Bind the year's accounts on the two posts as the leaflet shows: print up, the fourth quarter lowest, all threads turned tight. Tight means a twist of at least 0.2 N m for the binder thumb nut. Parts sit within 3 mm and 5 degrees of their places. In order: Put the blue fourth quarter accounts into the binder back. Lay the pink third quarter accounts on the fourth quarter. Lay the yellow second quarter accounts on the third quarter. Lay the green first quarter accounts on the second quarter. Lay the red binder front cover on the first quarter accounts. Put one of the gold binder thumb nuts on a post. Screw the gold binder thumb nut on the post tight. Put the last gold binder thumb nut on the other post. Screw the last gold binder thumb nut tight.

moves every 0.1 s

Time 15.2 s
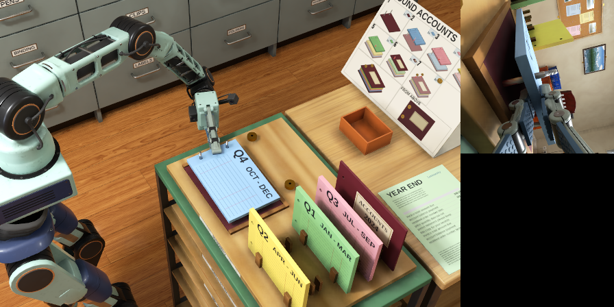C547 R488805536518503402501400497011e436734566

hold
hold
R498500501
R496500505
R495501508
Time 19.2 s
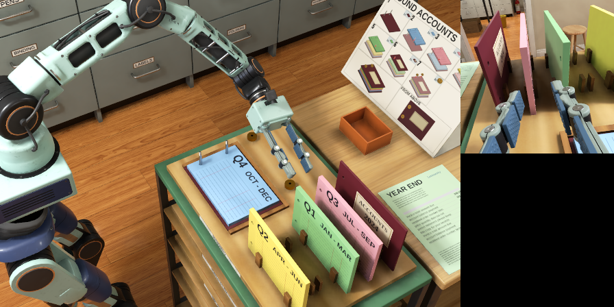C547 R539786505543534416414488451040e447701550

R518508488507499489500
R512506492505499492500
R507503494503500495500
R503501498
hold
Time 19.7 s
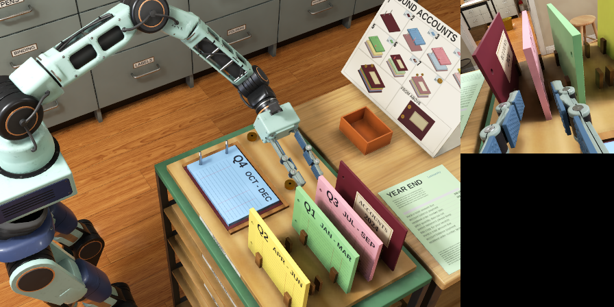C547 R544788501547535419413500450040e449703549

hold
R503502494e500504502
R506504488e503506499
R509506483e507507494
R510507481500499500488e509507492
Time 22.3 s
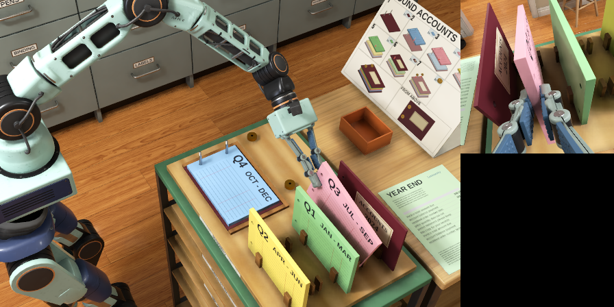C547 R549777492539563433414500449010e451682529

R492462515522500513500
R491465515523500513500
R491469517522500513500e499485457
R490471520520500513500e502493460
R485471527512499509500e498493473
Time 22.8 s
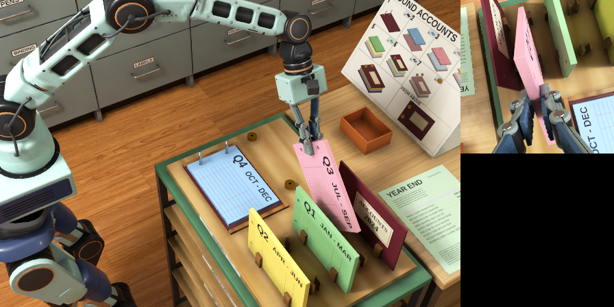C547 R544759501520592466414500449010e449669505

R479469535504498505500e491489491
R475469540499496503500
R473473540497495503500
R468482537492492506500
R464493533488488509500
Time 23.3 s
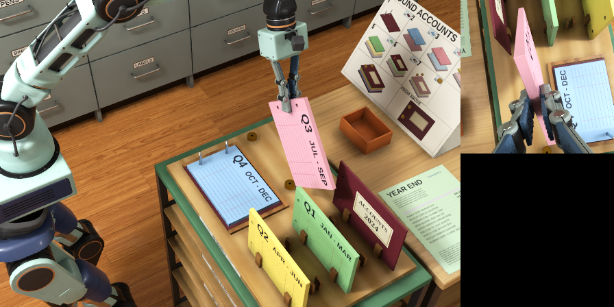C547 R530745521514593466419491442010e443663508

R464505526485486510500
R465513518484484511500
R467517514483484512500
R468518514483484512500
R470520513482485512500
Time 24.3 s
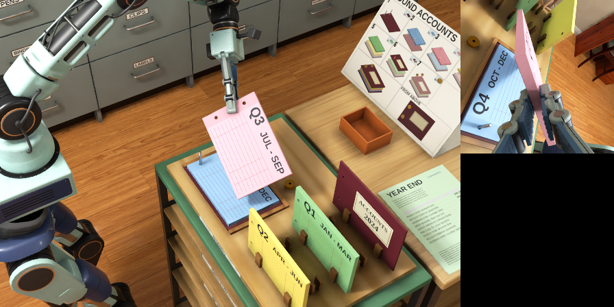C547 R498766536510556418471422444010e443679539

R485533500476493509500
R487533499476495509500
R487535500476495509500e496561537
R487533500477494508500e486558537
R487530500479494507500e482557534
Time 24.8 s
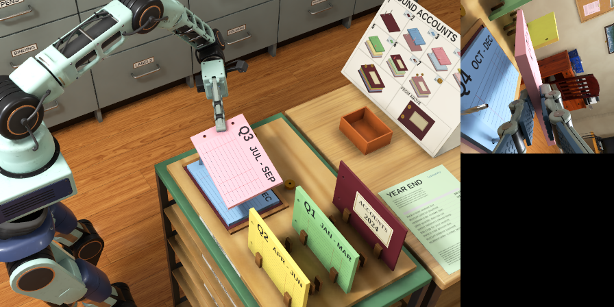C547 R491785537513517402491402482011e443710558

R491524500483495506500e483548524
R494517499488497504500e487537516
R496509499492498502500e491522509
R498503500
hold
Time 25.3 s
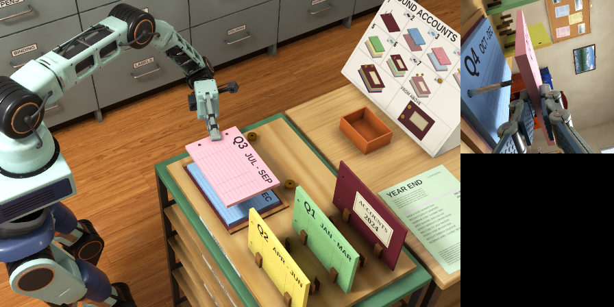C547 R488793537517499402499400501011e437726566

R500500500499500500500
hold
hold
R500501499
R500503499498499499500
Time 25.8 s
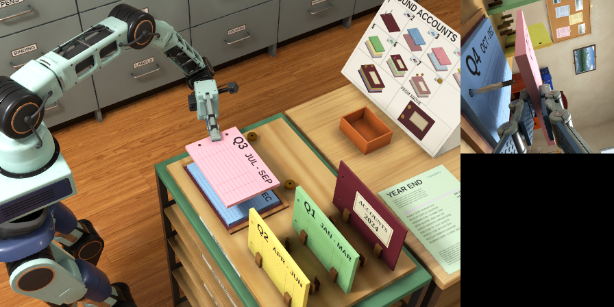C547 R488793536517499402499400501011e437726566

R500505499e495506504
R500505499498499499500e494504504
R500504500499499499500e495504505
R500505500e496504504
R500505500e497506501
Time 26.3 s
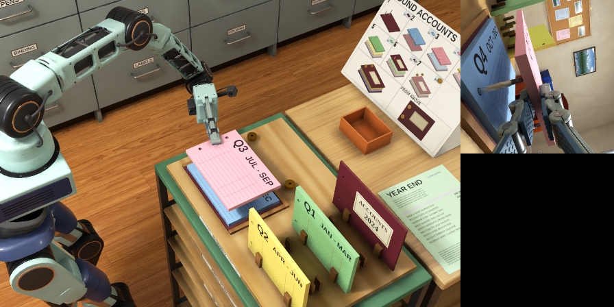C547 R488796536519498402498400502011e435729567

R500505501499500500500e500506502
R500505500e499505499
R500504500500500500500e500503499
R500504500e499504500
R500505500500500500500
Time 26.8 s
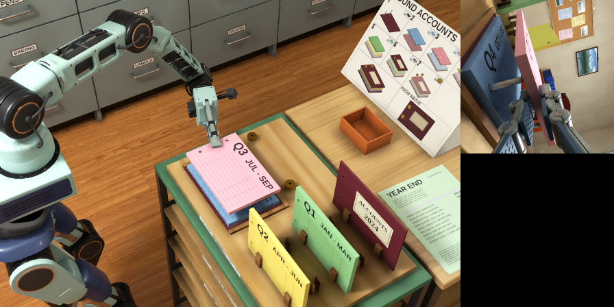C547 R488799536519499402499400501011e434731567

R500505500500500501500
R500505500501500501500
R500505499
R500505499501500500500
R500504499
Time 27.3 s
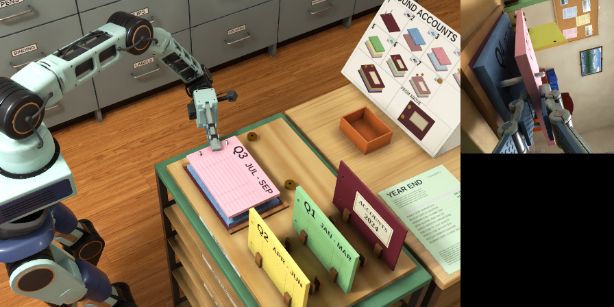C547 R488802536519502402501400498011e435732567

R500503499500500500500
R500502499
hold
hold
R500500499500500500510
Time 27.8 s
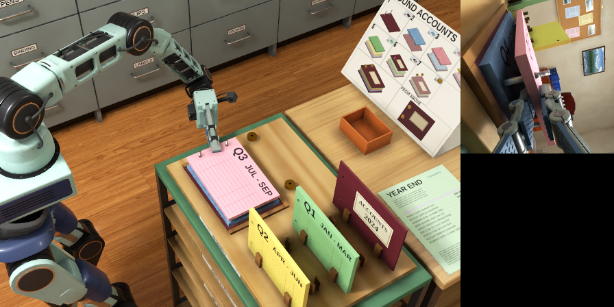C547 R488803536519503402501400497011e435732567

R500500499500500500505
hold
hold
R500499501
R498499505
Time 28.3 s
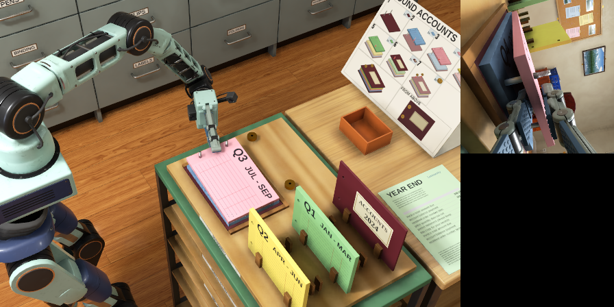C547 R488803536519503402501400497016e435732567

R495500508
R494501509
R494501510
R495501509
R495501509
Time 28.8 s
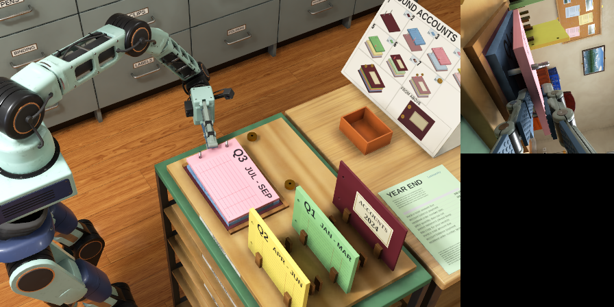C547 R485803541519503402501400497016e433734568

R494501510
R493500512
R494500510
R496500507
hold
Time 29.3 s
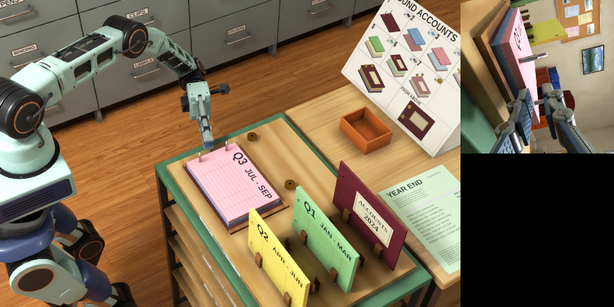C547 R482803546519503402501400497016e431736569

hold
hold
hold
R500493500502500498524
R500484500504500494500
R500473500506501490500
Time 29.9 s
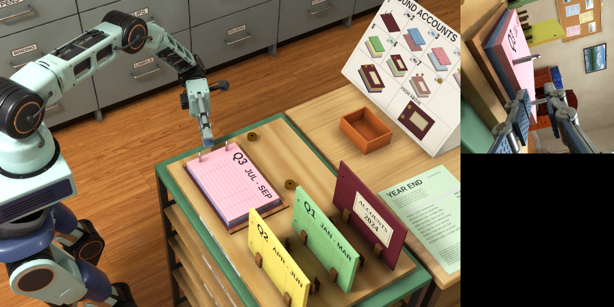C547 R482800546520505402497400495026e431731570

R500466499507501487500
R502465495509501485500
R503469489509501484500
R506477480509501483500
R508485473509501484500
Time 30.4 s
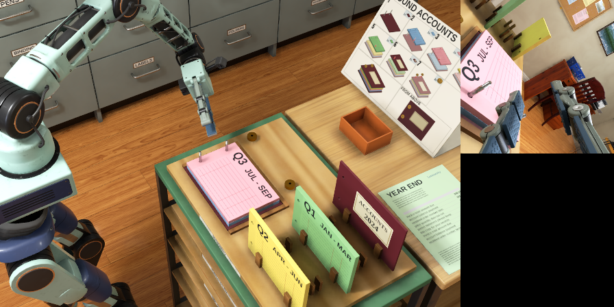C547 R483784541521514403470407479040e430707568

R510492466509501484500e498468491
R511496463509501484500
R512497461509500484500
R512497460509500484500
R512497460509501484500
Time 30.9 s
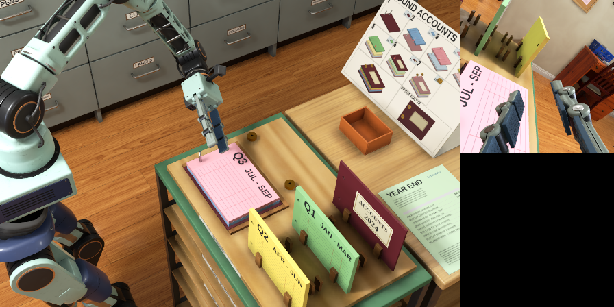C547 R489782521526524406444425465040e429691562

R512497462509501484500
R512498462510500484500
R511500463510500484500
R511502465509500484500
R511503467509500485500
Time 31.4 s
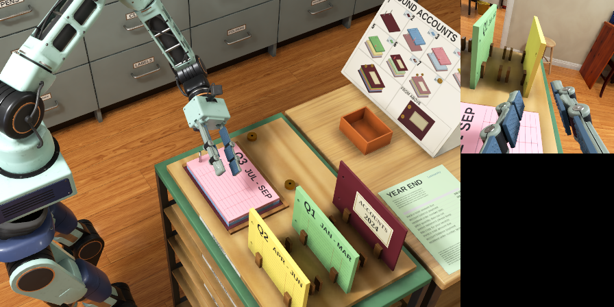C547 R496781500534531411424453455040e430683557

R510505469509500485500
R509506470509500484500
R509508471509500484500
R509510472509500484500
R508509476508500486500
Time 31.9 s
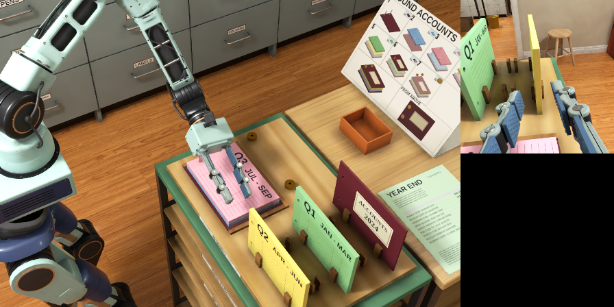C547 R501785484543534416415484450040e431685557

R506507481507500488500
R504505487505500492500
R502503493502500496500
R501501497501500498500
hold
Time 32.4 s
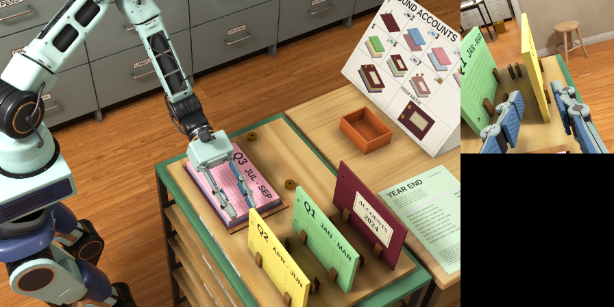C547 R503788477547534419413500450040e432688559

hold
hold
R503503495
R507506490
R510508485
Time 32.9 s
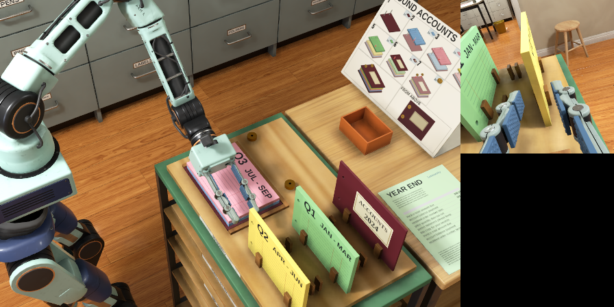C547 R505790474547535419413500450040e434690558

R511509483500500500488
R511508483
R510507485
R507505489e505512501
R504503492
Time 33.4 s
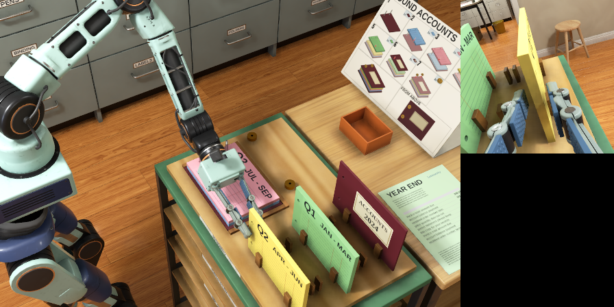C547 R510793466547534419413500450028e439697557

R502501496
hold
hold
R500500500500500500472
hold
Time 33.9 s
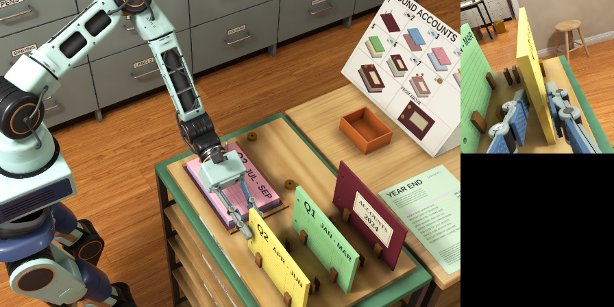C547 R510793466547534419413500450021e439698557

hold
hold
hold
hold
hold
hold
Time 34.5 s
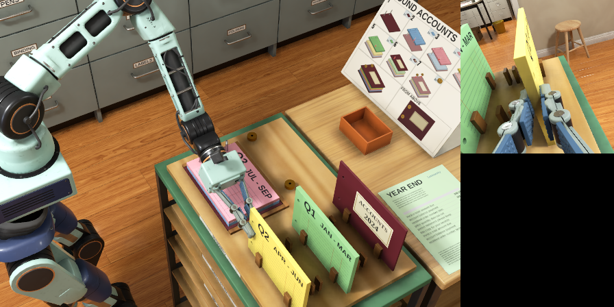C547 R510793465547534419413500450010e439698557

R499492501504500502500
R498482503509500505500
R497470505515500508500
R496464506518500511500
R494462509521501512500
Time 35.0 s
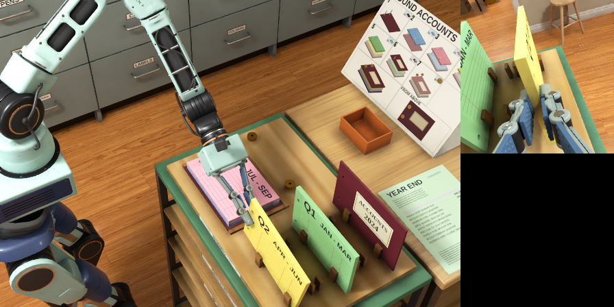C547 R509782468542555428414499450010e434672542

R492463512521501512500
R492464515522500513500
R492467515522500513500
R491469517523500514500
R489471520521499513500
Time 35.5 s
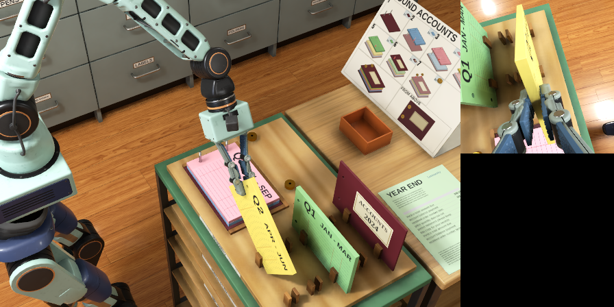C547 R504763475524588458413500450010e420646505

R485470528513498509500
R480468536505498505500
R477469542499497503500
R477472542497496503500
R478480543493492506500
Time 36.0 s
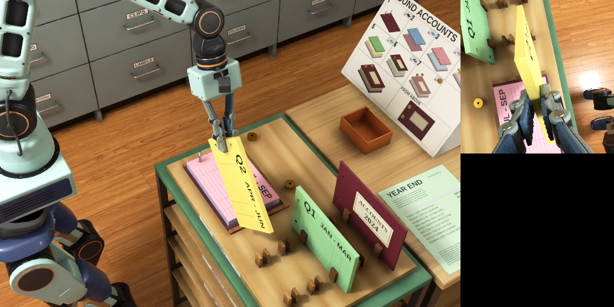C547 R494747493516594468416496446010e406640502

R480490544489488509500
R484503541485485511500
R488513534484484511500
R491517530484484511500
R491518530483484512500
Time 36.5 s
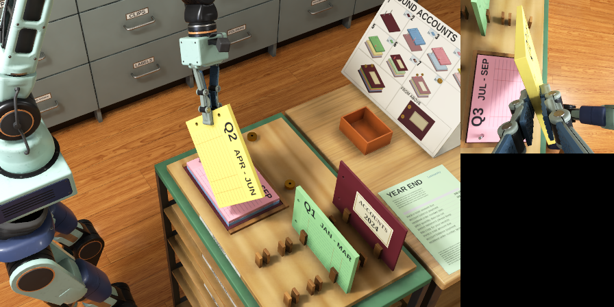C547 R486749513509585448437464431010e413645514

R494520528482485511500
R495522525481485511500
R496525523481487511500
R498527520480488511500
R501529516478490510500
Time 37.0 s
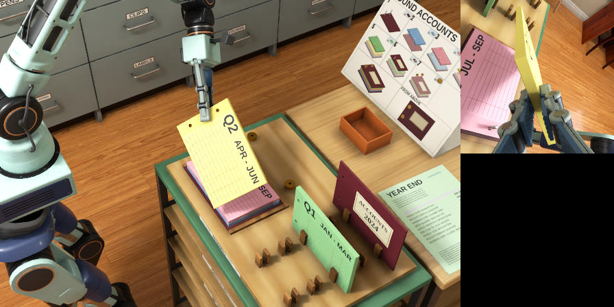C547 R484762527509563423465430438010e428661534

R502532514477492510500
R504534512477493509500
R505535510476494509500
R505534510476494508500
R505534510477494508500
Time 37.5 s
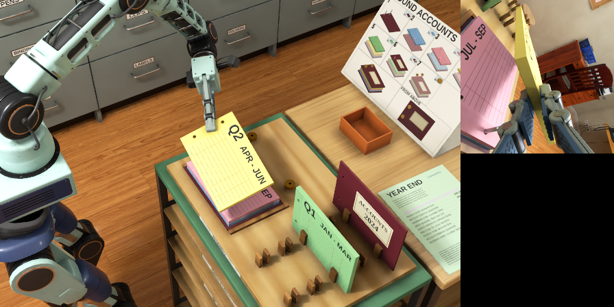C547 R486780533511526404487405473010e439697557

R505531508479494507500
R504526506482495506500e493561518
R502517504487496505500e489544515
R501510503493497503500
R501504501497499501500
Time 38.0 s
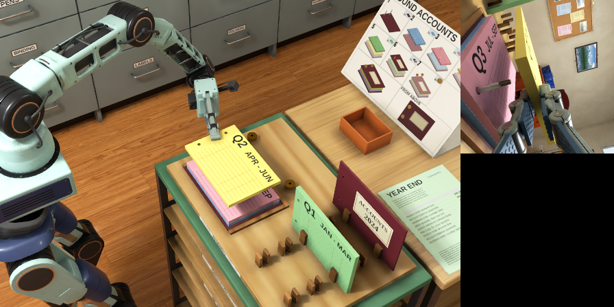C547 R487793537517500401499400500010e436725566

hold
R500499500
R500499500499500499500
hold
R500499500498500499500
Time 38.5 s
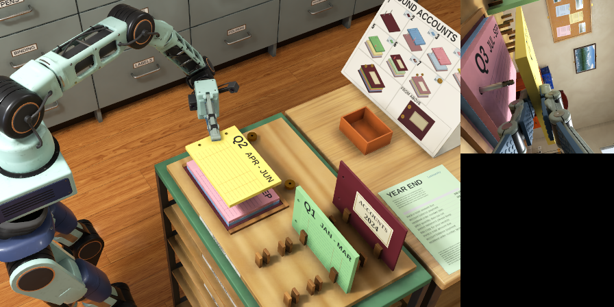C547 R488793537517499401499400501010e436726566

hold
hold
R500500500
R500502499499500500500
R500504498
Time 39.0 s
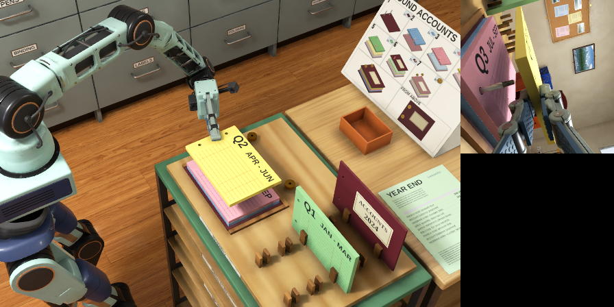C547 R488793537517498401499400502010e436727566

R500505498
R500505498499501499500
R500505499
R500505500499500500500
R500505500
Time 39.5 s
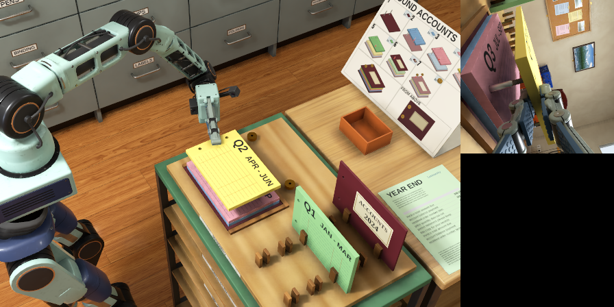C547 R488796536516498401499400502010e437730566

R500505500500500500500
R500504500
R500504500500500500500
R500503499501500501500
R500502499
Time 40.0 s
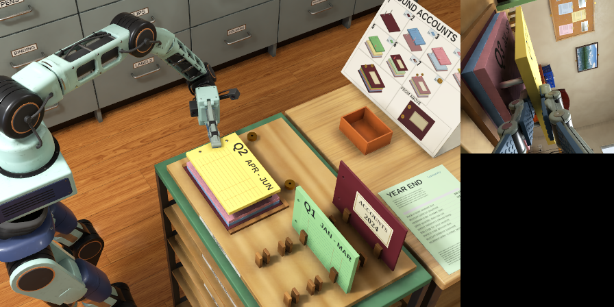C547 R488799536516500401500400500010e437731565

R500501500501500500500
R500502500501500500500
R500501500
R499501499500500501500
R499501500
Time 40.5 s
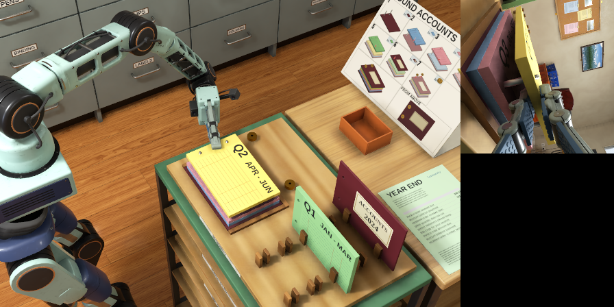C547 R488800536516503401502400497010e437730565

R500500500
hold
hold
R500499500500500500510
R500499500500500500505
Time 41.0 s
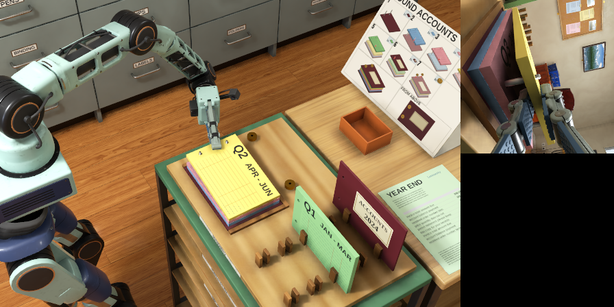C547 R488800536516504401502400496016e438730565

hold
hold
R499500501
R497500505
R495501508
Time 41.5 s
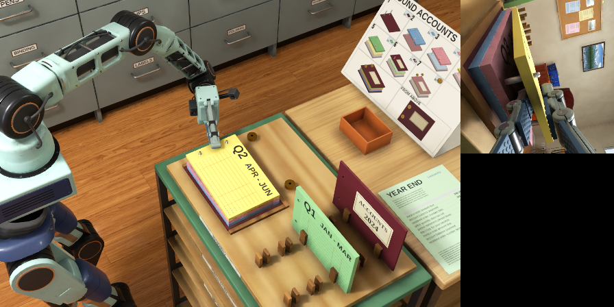C547 R487800537516504401502400497016e437730565

R494501509
R495501509
R495501509
R495501509
R494501510
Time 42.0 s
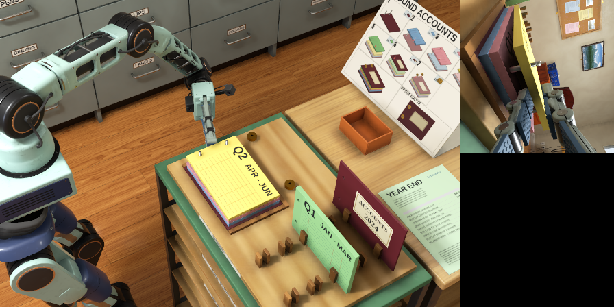C547 R484801542516504401502400497016e435733567

R493500511
R494500510
R497500506
R499500503
hold
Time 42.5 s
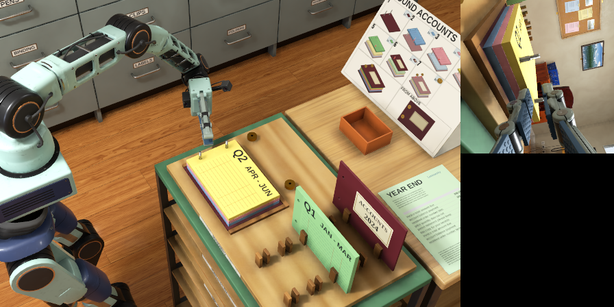C547 R482801546516504401502400497016e433735568

hold
R500494500501500497524
R500487500503500493500e497480503
R500478500506500490500
R500472499508500487500
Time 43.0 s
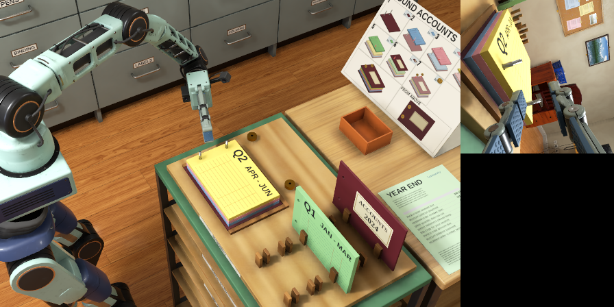C547 R482794546517508402490401490039e433726569

R503471496509501485500
R508475492509501484500
R514481485508501484500
R519487479508501484500
R523493474509500484500
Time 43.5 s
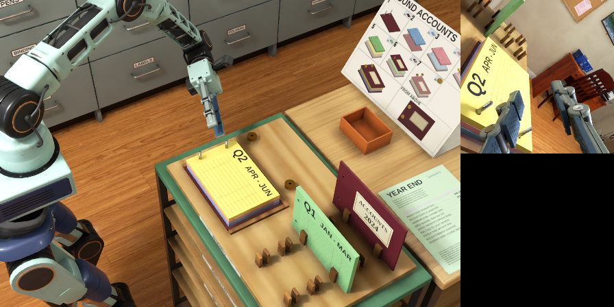C547 R489783538520518404461411475040e433706566

R526496472509500483500
R527497471509500484500
R528497470509500484500
R527497470509500484500
R526497471509500484500e503486490
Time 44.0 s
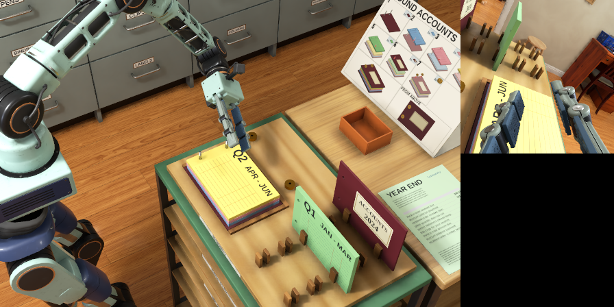C547 R504782522527527407437433462040e436696559

R526498472509500484500e503489491
R526500473509500484500
R525502473509499484500
R524503474509499484500
R522505476509500484500
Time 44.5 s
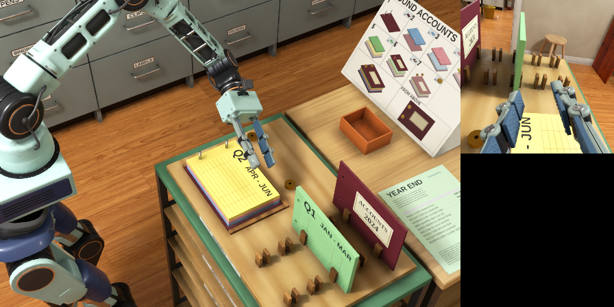C547 R517782507536533412420461453040e439691554

R522507477509500484500
R521509477509500483500
R519510479508500484500
R517509482507499486500
R514507485507499488500
